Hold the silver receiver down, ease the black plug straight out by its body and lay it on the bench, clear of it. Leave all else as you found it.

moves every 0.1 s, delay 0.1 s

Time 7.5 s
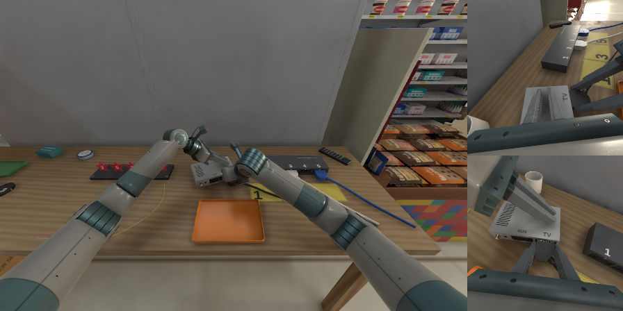C536 R501638395477576560593500536047e585620317 L496631414567566535546501411015e411611321

R505499488
R505499488
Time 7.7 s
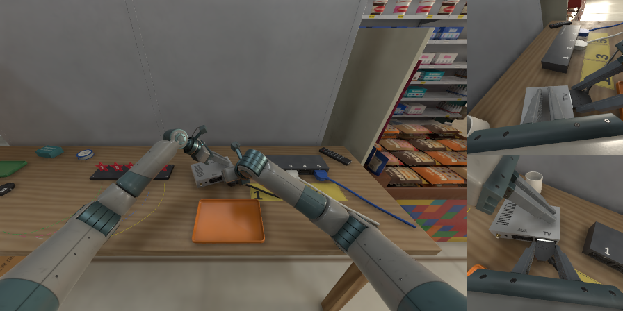C536 R501638394476576561593500536047e586620317 L496630414567566535546501411015e411611320

R504499491
R502501494 L499525499
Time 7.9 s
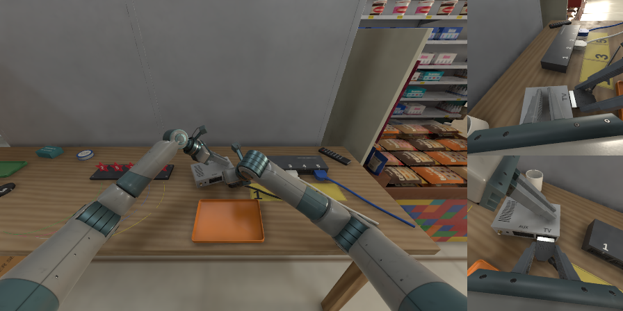C535 R502637392477577560593500536047e586621317 L496631414566566535546501411015e410611321

R502501495
R502501496
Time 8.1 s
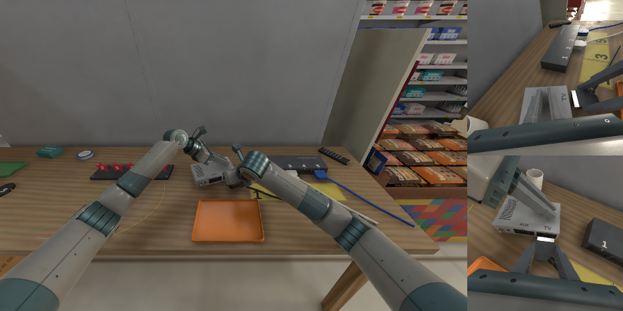C535 R502637391477577560593500536047e587621317 L496631415566566535546501411015e410611321

R502500497 L499525498
hold
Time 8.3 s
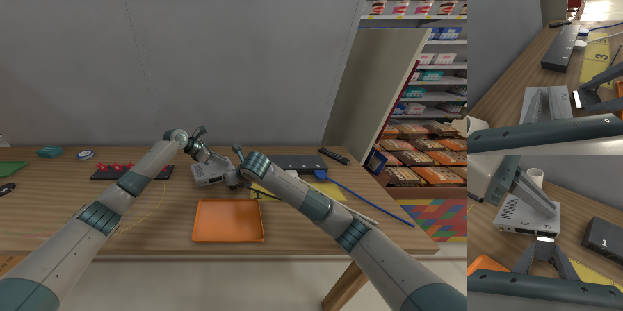C535 R502638390477577560593500536047e588621316 L496631415567566535546501411015e410611321

hold
hold
